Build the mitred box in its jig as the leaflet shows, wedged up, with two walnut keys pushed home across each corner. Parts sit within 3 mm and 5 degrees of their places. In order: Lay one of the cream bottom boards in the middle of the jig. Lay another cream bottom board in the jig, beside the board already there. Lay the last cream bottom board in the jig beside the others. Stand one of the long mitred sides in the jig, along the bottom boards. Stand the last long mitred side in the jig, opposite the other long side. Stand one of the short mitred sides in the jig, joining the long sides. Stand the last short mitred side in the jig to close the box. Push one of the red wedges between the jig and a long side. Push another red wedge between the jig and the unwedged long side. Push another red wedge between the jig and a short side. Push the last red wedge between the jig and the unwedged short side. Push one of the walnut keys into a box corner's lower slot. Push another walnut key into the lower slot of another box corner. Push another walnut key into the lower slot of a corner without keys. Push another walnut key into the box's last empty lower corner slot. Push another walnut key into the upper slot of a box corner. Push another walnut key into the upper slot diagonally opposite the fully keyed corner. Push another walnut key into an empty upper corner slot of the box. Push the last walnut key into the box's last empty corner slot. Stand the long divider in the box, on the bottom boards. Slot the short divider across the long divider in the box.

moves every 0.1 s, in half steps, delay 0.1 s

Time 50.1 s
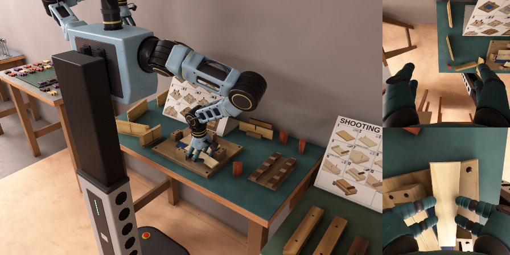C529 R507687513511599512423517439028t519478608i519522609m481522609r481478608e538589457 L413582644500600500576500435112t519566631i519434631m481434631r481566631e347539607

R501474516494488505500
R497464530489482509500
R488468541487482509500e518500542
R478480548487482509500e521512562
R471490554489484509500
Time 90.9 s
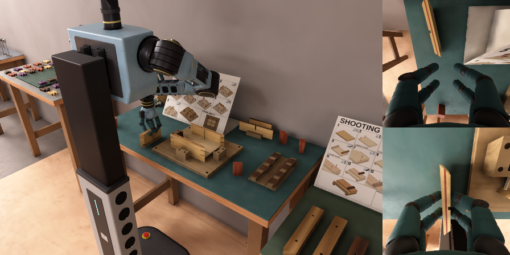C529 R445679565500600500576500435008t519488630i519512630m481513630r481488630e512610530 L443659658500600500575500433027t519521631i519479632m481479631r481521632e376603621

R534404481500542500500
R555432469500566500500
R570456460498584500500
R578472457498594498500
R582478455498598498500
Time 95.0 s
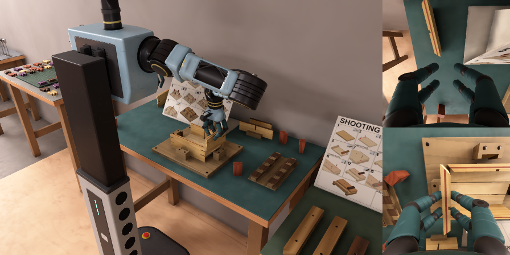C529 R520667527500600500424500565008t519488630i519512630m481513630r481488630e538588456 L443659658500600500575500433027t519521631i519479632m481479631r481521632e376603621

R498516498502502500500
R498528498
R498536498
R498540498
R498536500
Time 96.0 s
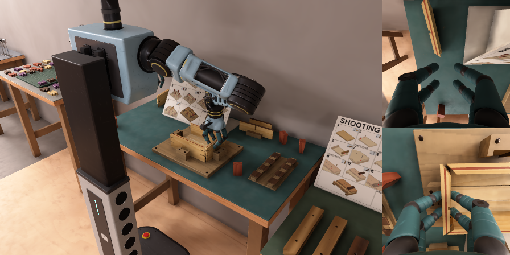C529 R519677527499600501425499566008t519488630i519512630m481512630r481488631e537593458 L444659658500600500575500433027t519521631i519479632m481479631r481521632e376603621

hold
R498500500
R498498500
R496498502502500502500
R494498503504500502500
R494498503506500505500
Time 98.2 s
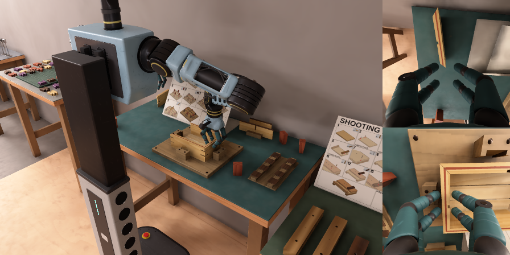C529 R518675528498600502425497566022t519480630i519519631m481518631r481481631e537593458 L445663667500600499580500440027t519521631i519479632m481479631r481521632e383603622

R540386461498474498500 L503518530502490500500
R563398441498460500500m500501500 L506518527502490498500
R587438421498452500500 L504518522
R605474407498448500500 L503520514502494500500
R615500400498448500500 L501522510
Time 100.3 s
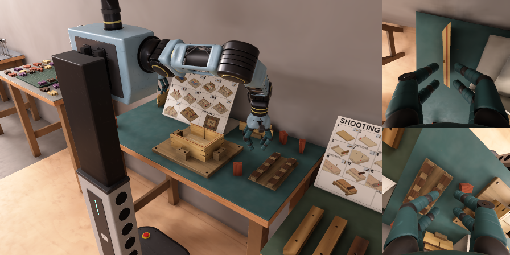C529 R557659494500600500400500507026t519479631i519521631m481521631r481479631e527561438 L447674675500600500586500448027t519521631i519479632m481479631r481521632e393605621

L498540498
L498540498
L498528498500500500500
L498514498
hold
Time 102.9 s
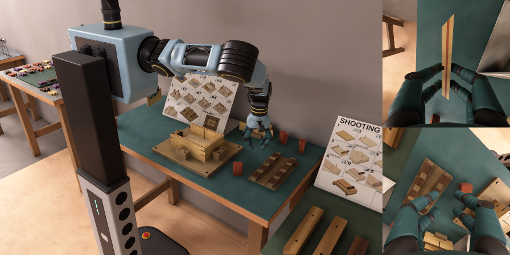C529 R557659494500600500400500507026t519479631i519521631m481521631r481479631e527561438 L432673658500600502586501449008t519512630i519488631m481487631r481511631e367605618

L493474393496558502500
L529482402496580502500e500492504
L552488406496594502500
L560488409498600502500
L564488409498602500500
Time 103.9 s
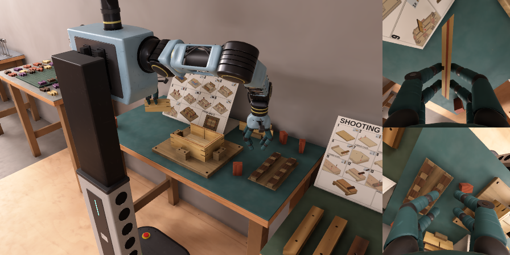C529 R557659494500600500400500507026t519479631i519521631m481521631r481479631e527561438 L444666618499600500489500401008t519512630i519488631m481487631r481511631e368606617

L564488411500602498500
L564488411500602500500e582514505
L564488413500602500500
L564488413498602500500
L564488413498602500500
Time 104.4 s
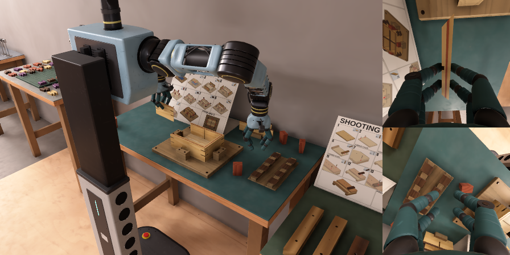C529 R557659494500600500400500507026t519479631i519521631m481521631r481479631e527561438 L458664599500600500425500434008t519512630i519488631m481487631r481511631e384610618

L562488413498602500500
L562488413498600498500
L562488413498600498500
L562488413500602498500
L562490415500600500500
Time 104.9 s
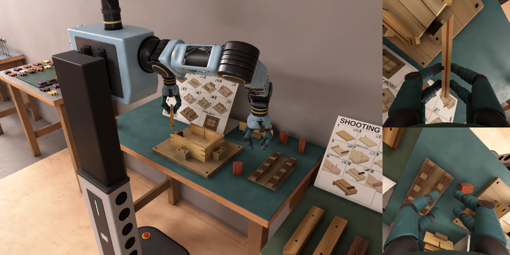C529 R557659494500600500400500507026t519479631i519521631m481521631r481479631e527561438 L473662580499600500400499508008t519512630i519488631m481487631r481511631e407611614

L559492417500598500500
L550506428498584500500
L535530449498558498500
L519542472498534498500
L505532488t500487495i500524487r500479490
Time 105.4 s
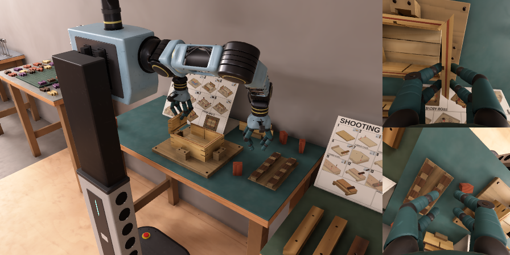C529 R557659494500600500400500507026t519479631i519521631m481521631r481479631e527561438 L484662566499600500420499560008t519512630i519488631m481487631r481511631e421609609

hold
hold
hold
hold
L498504500500496500500
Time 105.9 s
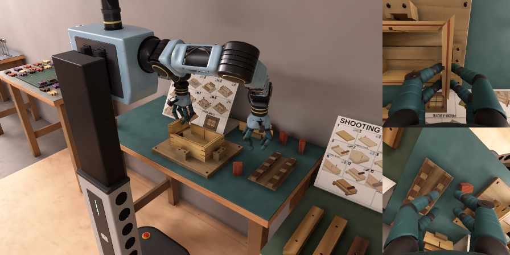C529 R557659494500600500400500507026t519479631i519521631m481521631r481479631e527561438 L485667564500600500424500565008t519513631i519488631m481487631r481512631e422610608

L498508500500494500500
L498518500
L498528498
L498536498
L496540500
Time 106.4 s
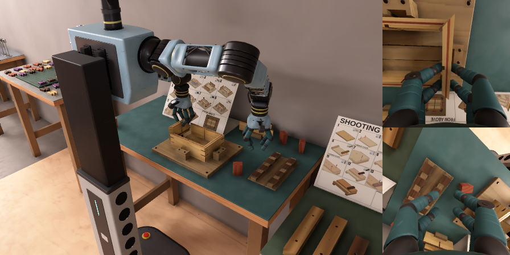C529 R557659494500600500400500507026t519479631i519521631m481521631r481479631e527561438 L485671564499600500423500563008t519513631i519488631m481487631r481512631e421611606

L496536500
L496530500
L498520500e504500498
L498514500
hold
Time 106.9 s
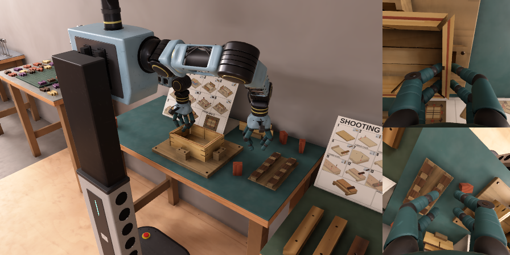C529 R557659494500600500400500507026t519479631i519521631m481521631r481479631e527561438 L485677564500600500423500563008t519513631i519488631m481487631r481512631e421613605

L496502500
hold
hold
hold
L498500498
L500498498
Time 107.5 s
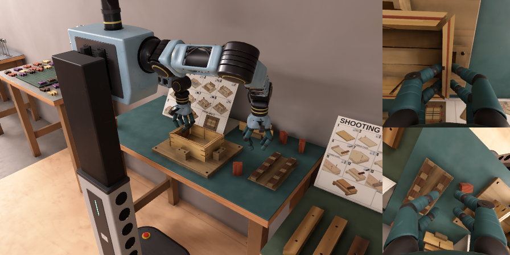C529 R557659494500600500400500507026t519479631i519521631m481521631r481479631e527561438 L485677564500600500423500563008t519513631i519488631m481487631r481512631e421613606

L502498496500500498500
L505498494498500496500
L503500494497500494500
L500498496495500494500
L500498498495500494500
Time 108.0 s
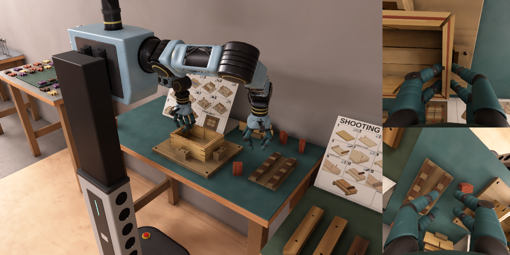C529 R557659494500600500400500507026t519479631i519521631m481521631r481479631e527561438 L486677563501600499423501563008t519513631i519488631m481487631r481512631e421613605

L502498496
L502498496496500496500
hold
hold
hold
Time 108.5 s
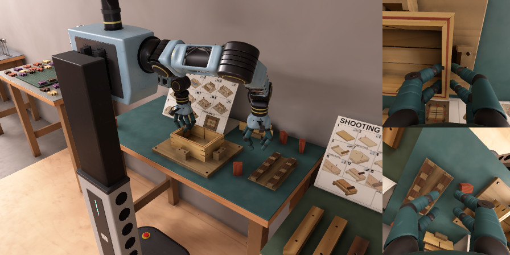C529 R557659494500600500400500507026t519479631i519521631m481521631r481479631e527561438 L487677563504600496423506563008t519513631i519488631m481487631r481512631e420613606

L498500500500500500500t500490496i500518492m500517492r500483493
L498500500502500502500t500496499i500506498m500506498r500494498
Lt500501500i500499500m500499500r500501500
L498496500504500504500t500503500i500497500m500497500r500503500
L498488500505500506500t500505500i500495500m500495500r500505500
L498472500505500506500t500508500i500491499m500492500r500509499
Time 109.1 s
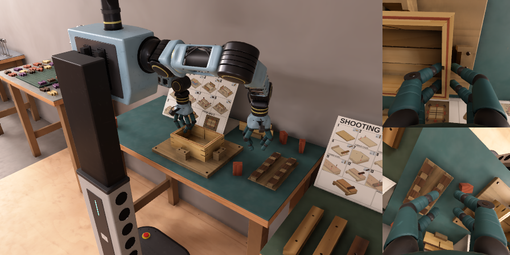C529 R557659494500600500400500507026t519479631i519521631m481521631r481479631e527561438 L487677563503600497423504563013t519515631i519486632m481485631r481514632e421613605

L496432500506500505500t500505500i500493499m500495500r500507499
L496392500i500496500r500504500
L496362500i500499500r500501500
L496356500
L496394500
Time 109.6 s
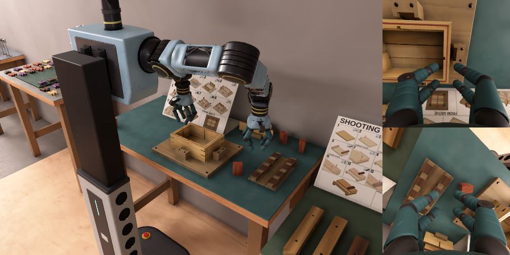C529 R557659494500600500400500507026t519479631i519521631m481521631r481479631e527561438 L487662563500600501423500563026t519521631i519479631m481479631r481521631e424609607

L496442500500500502500
hold
hold
hold
hold
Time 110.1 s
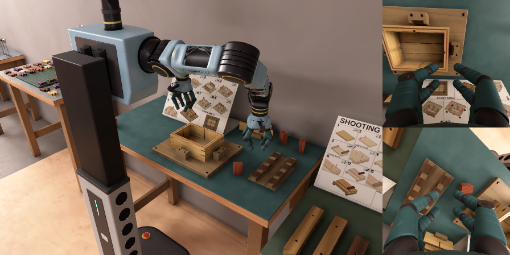C529 R557659494500600500400500507026t519479631i519521631m481521631r481479631e527561438 L487649563500600500423500563026t519521631i519479631m481479631r481521631e426605609

R496458500
R498426500
R498428500
R496456500 L496498500
hold
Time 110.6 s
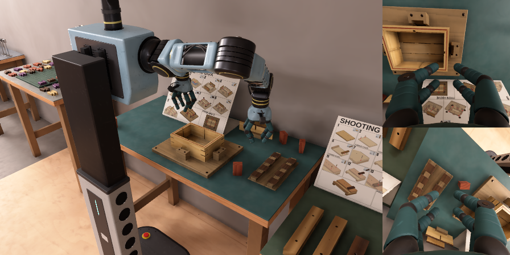C529 R557650494500600500400500507026t519479631i519521631m481521631r481479631e525557436 L486649563500600500423499563026t519521631i519479631m481479631r481521631e426605609

hold
R498498500
hold
hold
hold
R494498499
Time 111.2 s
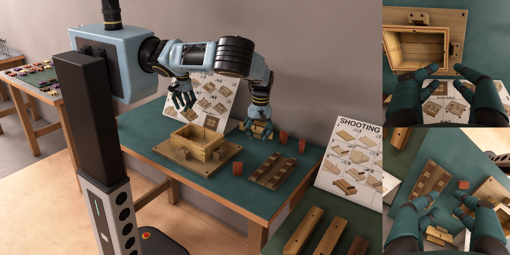C529 R557649494500600500400500507026t519479631i519521631m481521631r481479631e524556436 L487649563500600500423499563026t519521631i519479631m481479631r481521631e426604609

R494498499
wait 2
B500499500
B500493500
B500482500
B500470499
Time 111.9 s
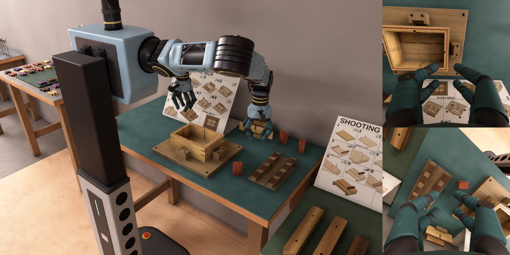C529 R557649494500600500400500507026t519479631i519521631m481521631r481479631e525556435 L487649563500600500423500563026t519521631i519479631m481479631r481521631e427604608

B499460499
B499454499
B500452499
B500453499
B500458499
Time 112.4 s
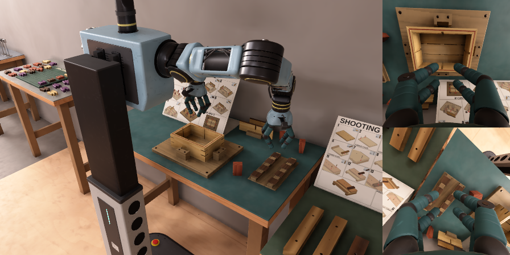C529 R574649479500600500400500507026t519479631i519521631m481521631r481479631e540556421 L504649548500600501423499564026t519521631i519479631m481479631r481521631e443604594

B500467499
B500479500
B499491500
hold
hold
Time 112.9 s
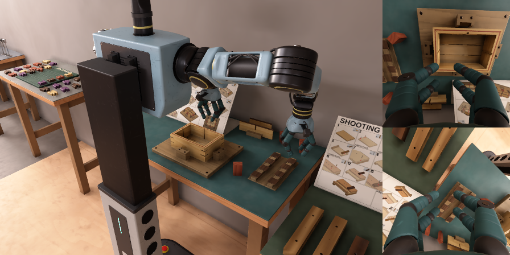C529 R586649469500600500400500507026t519479631i519521631m481521631r481479631e552556411 L516649538499600501423499564026t519521631i519479631m481479631r481521631e454605585

hold
hold
hold
hold
hold
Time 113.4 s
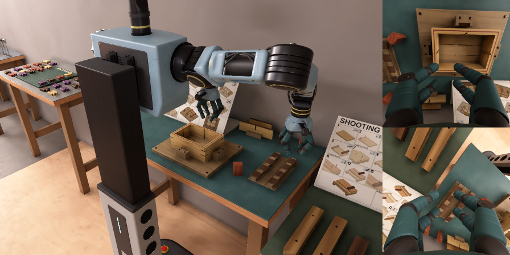C529 R585649469500600500400500507026t519479631i519521631m481521631r481479631e551556411 L515649538500600500423499564026t519521631i519479631m481479631r481521631e455604584

hold
hold
hold
hold
hold
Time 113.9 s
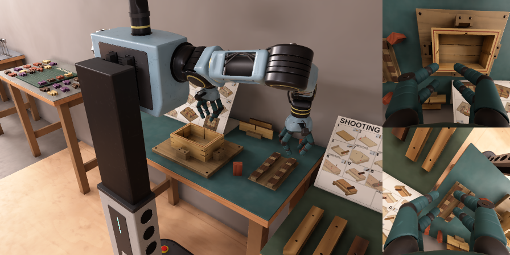C529 R585649469500600500400500507026t519479631i519521631m481521631r481479631e551556411 L515649538500600500423500564026t519521631i519479631m481479631r481521631e455604584

R496508500e502512500 L496510500e500510500
R496524500e502528500 L496526502e500526500
R496544500e502544502 L496544502e500542498
R498556500e504554502 L498556500e500552498
R498560500e504556502 L498560500e500556498
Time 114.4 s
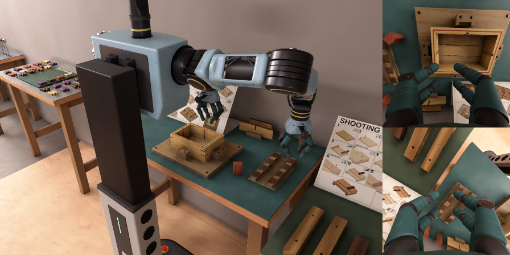C529 R585652469500600500400500507026t519479631i519521631m481521631r481479631e552560411 L515652538500600500423499564026t519521631i519479631m481479631r481521631e454608584

R498554500e502556502 L498556500e502554498
R496540500e498548498 L496540500e504548500
hold
hold
hold
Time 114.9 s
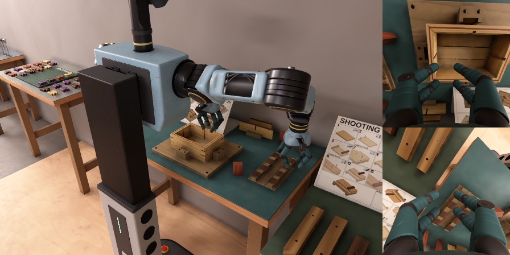C529 R585663469500600500400500507026t519479631i519521631m481521631r481479631e551570411 L515663538500600500423499564026t519521631i519479631m481479631r481521631e454618584

hold
R508502541504474500500t500496500i500504500m500504500r500496500 L455500528500504500500
R519506582506448501500t500491500i500509500m500509500r500491500 L411498556500508500500
R528508617510426499500 L376496582500512500500
R529508629510420497500 L364496590500514500500
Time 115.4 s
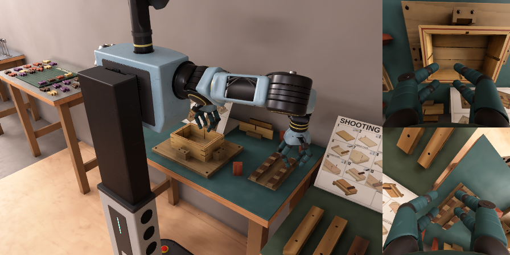C529 R586663474500600502400500496033t519475631i519524631m481524631r481476631e554574413 L509663541500600501424500565026t519521631i519479631m481479631r481521631e449619588

R531508631512418495500 L359494592500514502500
R531510629512418495500 L360494590500514502500
R531510627513416493500 L362494590500514502500
R531510629513416493500 L363494592500514502500
R531510629515418491500 L365496595500514504500
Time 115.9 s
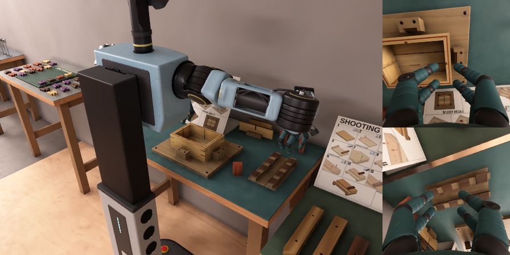C529 R593666500498600508419503442043t519470631i519530631m481530631r481470631e566593427 L482662560501600500431501572026t519521631i519479631m481479631r481521631e416614600

R531510631515418489500 L365496599500514502500
R531510629515418487500 L367496599500514502500
R531510629515418485500e514538616 L367494601502514502500
R531510627515420485500 L369494599502514502500
R531512625515422485500 L367494595502514502500
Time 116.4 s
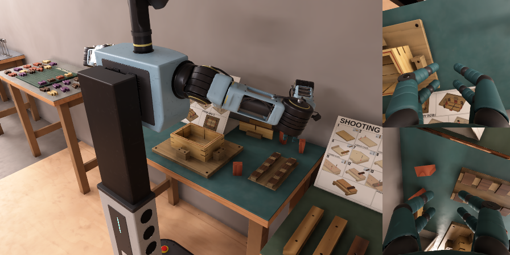C529 R600668528495599516465514407043t519470631i519530631m481530631r481470631e571606449 L455661581501600499439501579026t519521631i519479631m481479631r481521631e380596595

R530516617513426485500 L362494584500514502500
R525522607513434485500 L357492576500514502500e419410399
R517536582509452487500 L351492569502514500500e437418396
R507546555507472491500 L358492562502512500500
R504540526505486492500 L396494541
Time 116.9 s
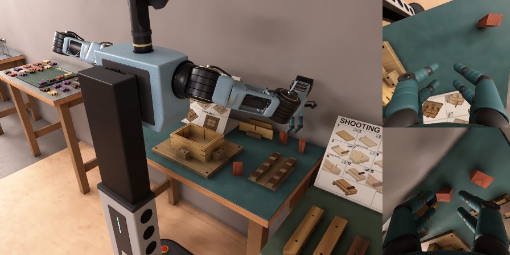C529 R606673553493597522517523404043t519470631i519530631m481530631r481470631e568610477 L424660600501600499448501585026t519521631i519479631m481479631r481521631e358572571

hold
R502510500 L479498506
L496498500500502502500
hold
L500500498
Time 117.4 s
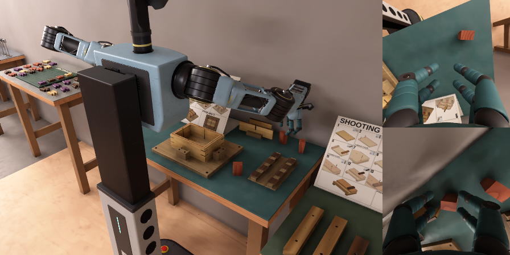C529 R606677555495597524522524405043t519470631i519530631m481530631r481470631e567611479 L414659604500600500450500587026t519521631i519479631m481479631r481521631e356569567

hold
hold
R500498498
R502500498 L502498496
R502500498
R502500496
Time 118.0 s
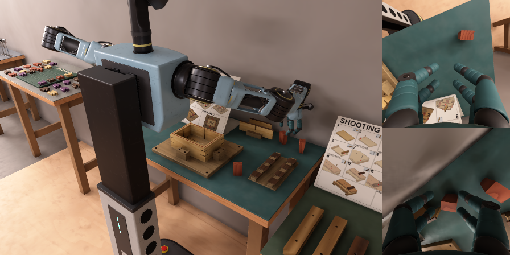C529 R606677555495597524522524405043t519470631i519530631m481530631r481470631e567611479 L414659604500600500450500587026t519521631i519479631m481479631r481521631e356569567

hold
R500498496
hold
hold
R498516498500502500500
R496532498500504500500
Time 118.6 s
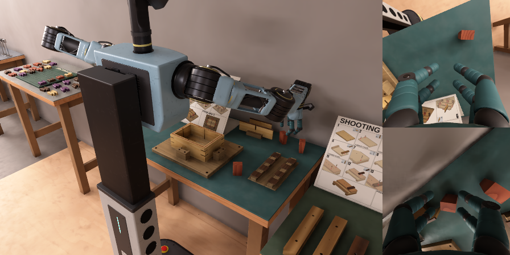C529 R606677555495597524522524405043t519470631i519530631m481530631r481470631e567611479 L414659604500600500450500587026t519521631i519479631m481479631r481521631e357569567

R496542498
R498538498
R498526498
R498512498500500500500
hold
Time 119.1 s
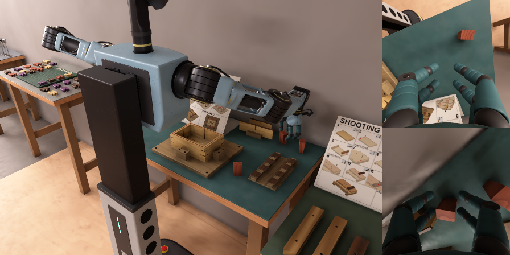C529 R606685555495597524520524405043t519470631i519530631m481530631r481470631e566613481 L414659604500600500450500587026t519521631i519479631m481479631r481521631e357569567

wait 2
Rm500492501r500509500
hold
Rm500492500r500509500
Rm500491500r500509500
Rm500490499
Rr500510499
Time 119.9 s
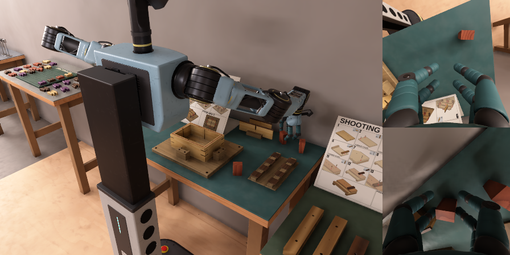C529 R606685555495597523520524405043t519470631i519530631m481525632r481476632e566613481 L414659604500600500450500587026t519521631i519479631m481479631r481521631e357569567

hold
L500500498
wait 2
R500494498
R495486492
R469480461
R436476424
R406474403500496500500
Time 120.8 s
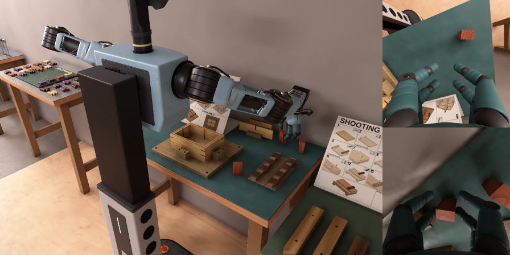C529 R605683554495597523520524405043t519470631i519530631m481525633r481476633e567613478 L414660604500600499450500587026t519521631i519479631m481479631r481521631e357569567

R388470406500492502500
R373468443496484502500
R361466488494474503500
R353464527492468503500
R351460547492462503500
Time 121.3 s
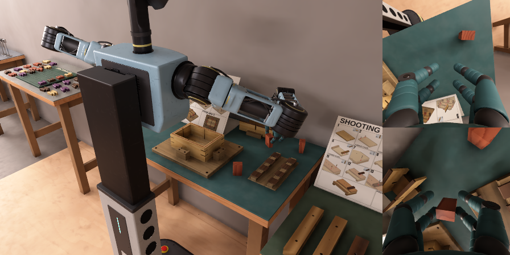C529 R583677540495597522527523406043t519470631i519530631m481525633r481476633e569611454 L414659603500600500450500587026t519521631i519479631m481479631r481521631e357570567

R349458555492460503500
R348458557492460503500
R348458557494460503500
R348458557494460503500
R350458557496460504500
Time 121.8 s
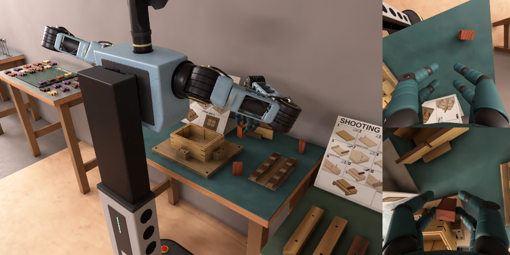C529 R552669551488598514551518416043t519470631i519530631m481525633r481476633e568613467 L414659604500600500450500587026t519521631i519479631m481479631r481521631e357569567

R352460557496460504500
R365472550494464501500
R382490540492470499500
R418520523492480495500
R449546506493490493500
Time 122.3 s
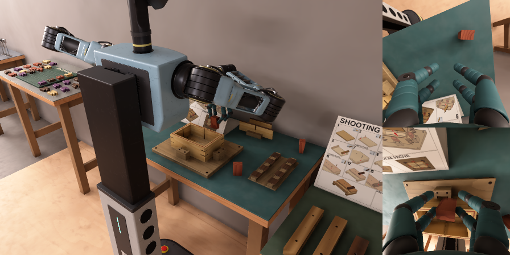C529 R523663562485599506571515431043t519470631i519530631m481525633r481476633e561615488 L414659604500600500450500587026t519521631i519479631m481479631r481521631e357569567

R478546498
R492528495498498498500
hold
hold
hold
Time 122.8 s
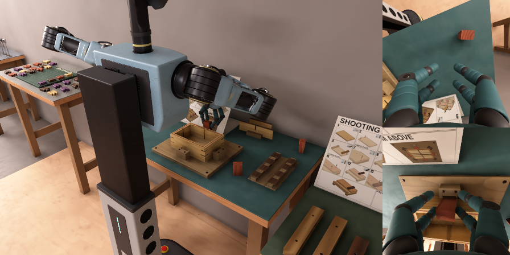C529 R516670563487599501575510435043t519470631i519530631m481525633r481476633e557617493 L414659604500600500450500587026t519521631i519479631m481479631r481521631e357569567

R498506498
R498512498500500498500
R494512499
R492508503
R496506500506502505500
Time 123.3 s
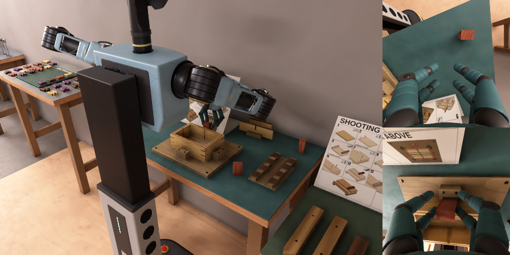C529 R516671563488599501575510435043t519470631i519530631m481525633r481476633e557618494 L414659604500600500450500587026t519521631i519479631m481479631r481521631e357569567

R502510496511502511500
R507514491515502515500
R507520489515502515500
R505520490511500511500
R505520492507500509500
